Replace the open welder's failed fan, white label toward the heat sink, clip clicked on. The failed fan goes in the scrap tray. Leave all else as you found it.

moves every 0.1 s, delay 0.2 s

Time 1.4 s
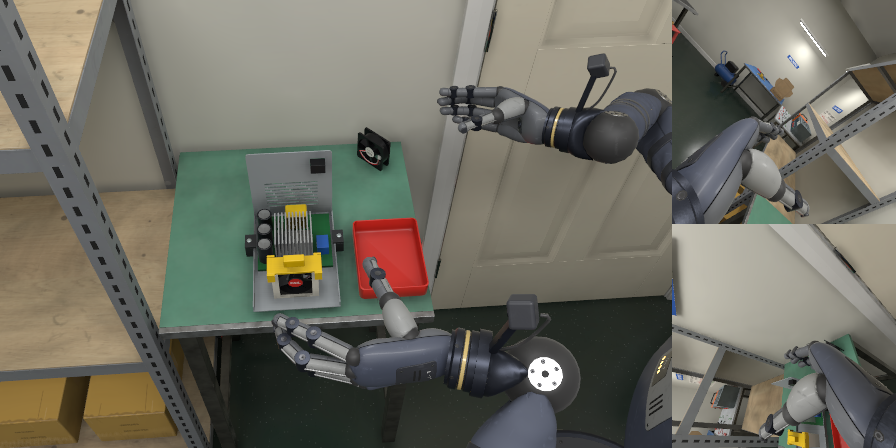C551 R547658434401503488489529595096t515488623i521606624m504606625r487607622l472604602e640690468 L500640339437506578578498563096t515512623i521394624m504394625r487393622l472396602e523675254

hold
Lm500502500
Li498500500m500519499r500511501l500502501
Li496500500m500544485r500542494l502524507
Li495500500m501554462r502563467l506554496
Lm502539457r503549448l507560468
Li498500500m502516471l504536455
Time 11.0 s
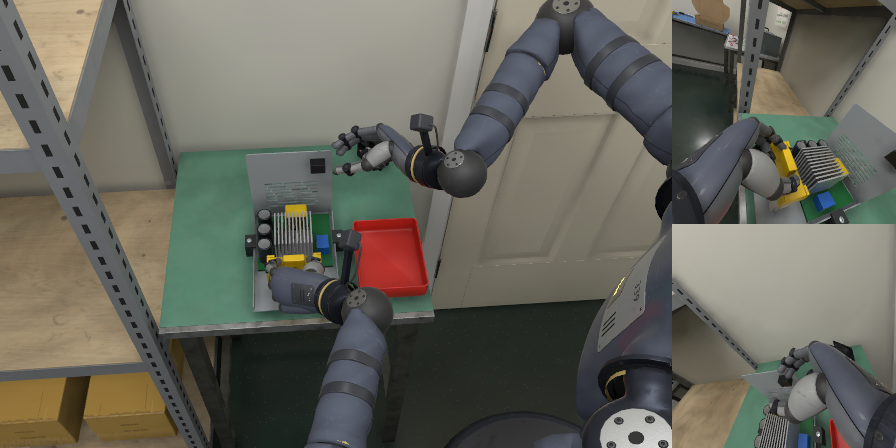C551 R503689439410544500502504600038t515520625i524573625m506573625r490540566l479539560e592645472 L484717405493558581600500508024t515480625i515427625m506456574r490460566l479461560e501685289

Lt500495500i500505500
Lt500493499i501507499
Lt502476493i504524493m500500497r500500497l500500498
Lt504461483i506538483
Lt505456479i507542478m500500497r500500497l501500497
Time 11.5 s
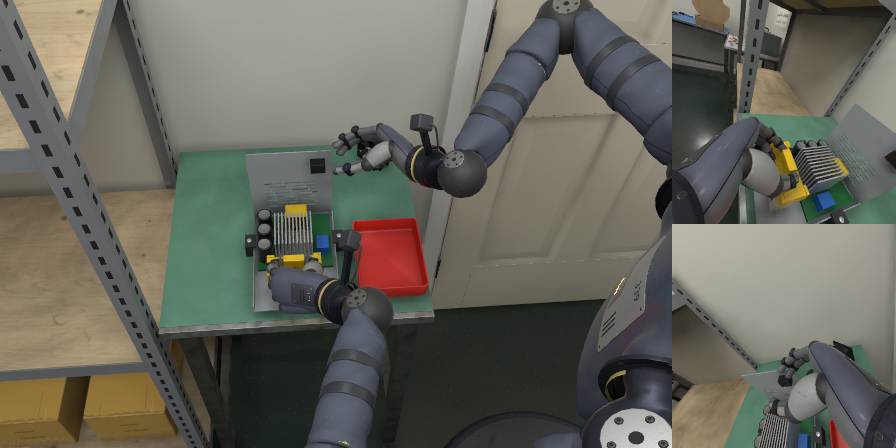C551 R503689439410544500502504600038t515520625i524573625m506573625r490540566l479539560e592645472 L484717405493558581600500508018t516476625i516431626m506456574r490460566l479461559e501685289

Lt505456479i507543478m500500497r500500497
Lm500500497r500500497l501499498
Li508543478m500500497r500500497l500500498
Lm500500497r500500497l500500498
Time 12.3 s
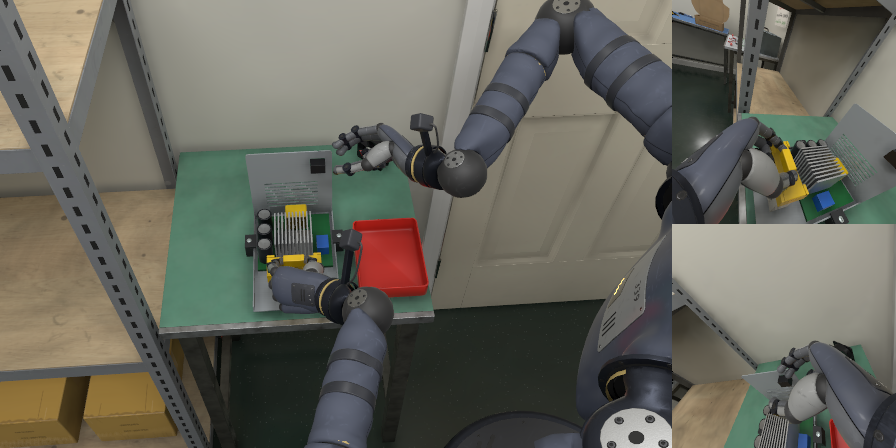C551 R503689439410544500502504600038t515520625i524573625m506573625r490540566l479539560e592645472 L484717405494559581600500508016t515474624i515431625m506456566r491460558l479460553e501685289

L500480499m500499498r499499499l500499498
L497480493500500499500
L491481482
R498501497 L485486471t505459480i509545477r500498499e500485469
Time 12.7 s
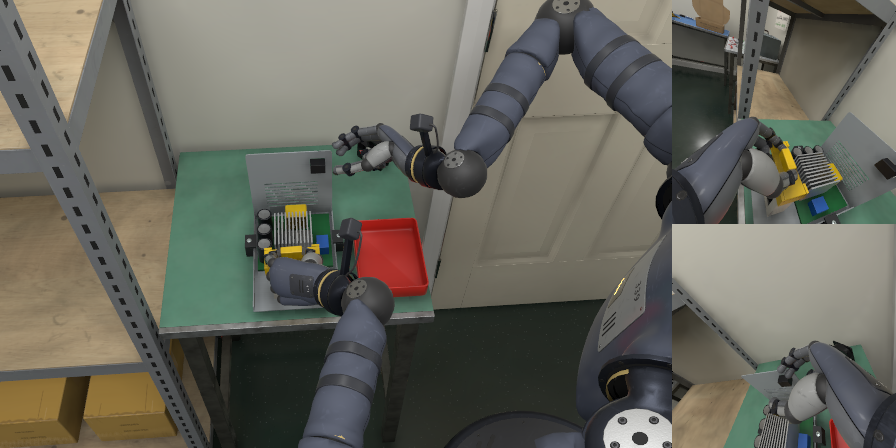C551 R503689439410544500502504600038t515520625i524573625m506573625r490540566l479539560e592645472 L483710405494558581600500508016t515473624i515430625m506456564r490459557l478459551e500681289

R495505490501500499500 L481494462e504485461
R490512482502500497500 L478499459e508486458
R485518475502500496500e467502480 L479500460e511488460
R482522470502500495500e460497472 L483500467e510489468
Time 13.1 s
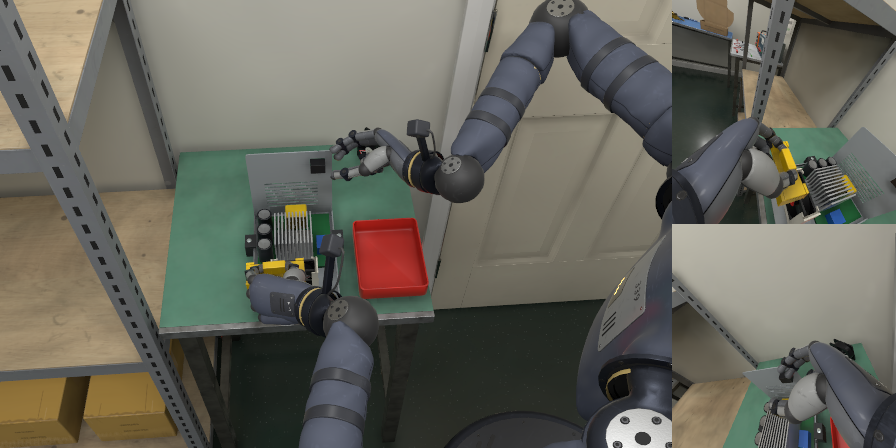C551 R502691436411545500502504600038t515520625i524573625m506573625r490540566l479539560e590646470 L476705391493559581600500508016t515473624i514430625m506455563r490457556l478458551e500675277

R481524467503500495500e457493466 L488500477
R480524467503500495500e461500465 L493500487
R480524467503499495500
R482524469503499495500
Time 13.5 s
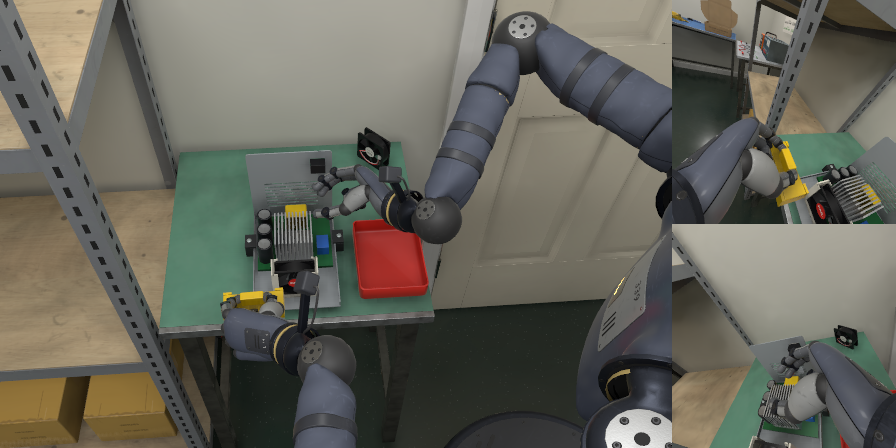C551 R493702421414552502502499600038t515520625i524573625m506573625r490540566l479539560e569646454 L469705378494558581600499508016t516473624i514430625m506455563r490457556l478458551e505670262

R484520472502500496500 L500499501
R488515478502500497500
R492510485501499497500
R496506492
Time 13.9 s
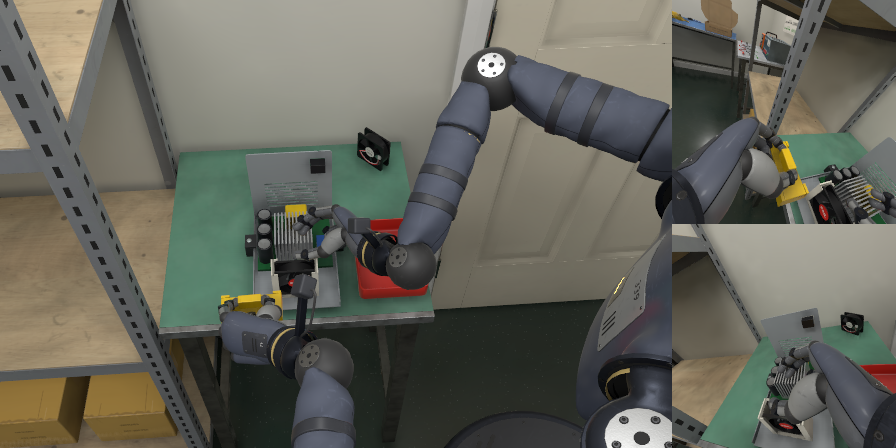C551 R486711409417556504501495600038t515520625i524573625m506573625r490540566l479539560e561651444 L469706378494558581600499508016t516473624i514430625m506455563r490457556l478458551e505670261

hold
hold
hold
R500499500501500500500
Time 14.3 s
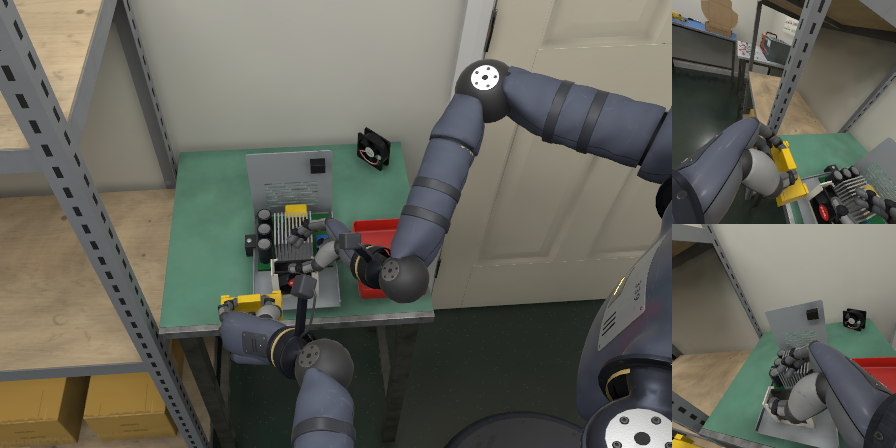C551 R485713406419558503500495600038t515520625i524573625m506573625r490540566l479539560e558654440 L469705378494558581600499508016t516473624i514430625m506455563r490457556l478458551e505670261

hold
hold
R500509500
R500518501500500501500
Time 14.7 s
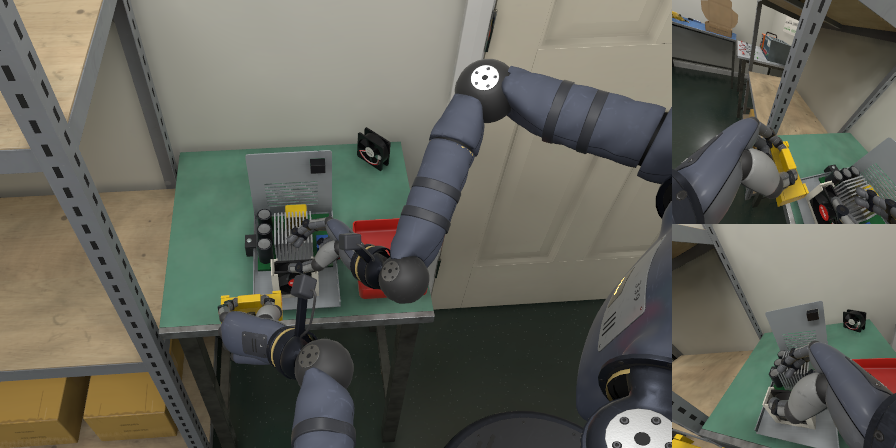C551 R485713406419558504500494600038t515520625i524573625m506573625r490540566l479539560e558654440 L469705378494558581600499508016t516473624i514430625m506455563r490457556l478458551e505670261

R500520501
R500517500
R500514499
R500512499
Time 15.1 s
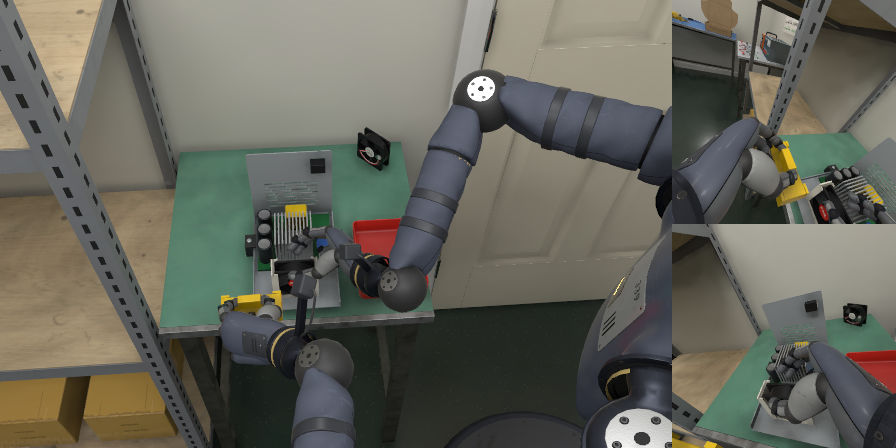C551 R485721407418557504501494600038t515520625i524573625m506573625r490540566l479539560e558659438 L469705378494558581600499508016t516473624i514430625m506455563r490457556l478458551e505670261

R500507500
Lt504459481
hold
Rt500506500i500495500m500495500
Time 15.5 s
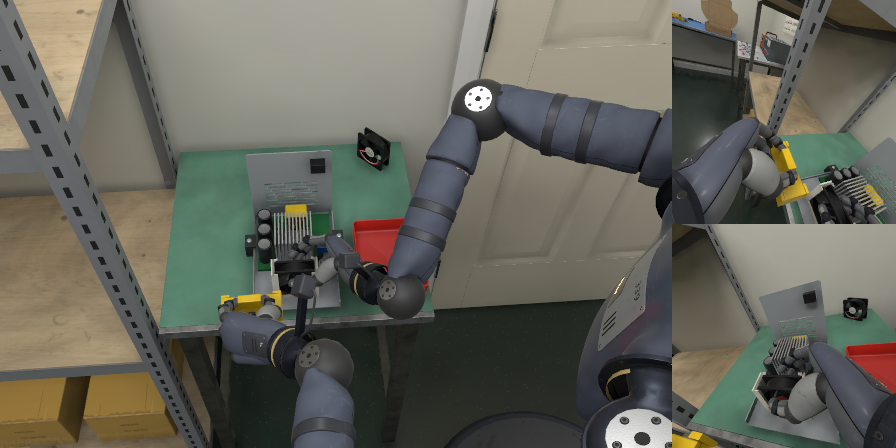C551 R484724406418557504500494600038t515520625i524573625m506573625r490540566l479539560e557661437 L469705378494558581600499508016t515473624i514430625m506455563r490457556l478458551e505670261

R501500500
Rt500506500i500495500m500495500
Rt500505500i500495500m500495500
Rt500505500i500495500m500495500
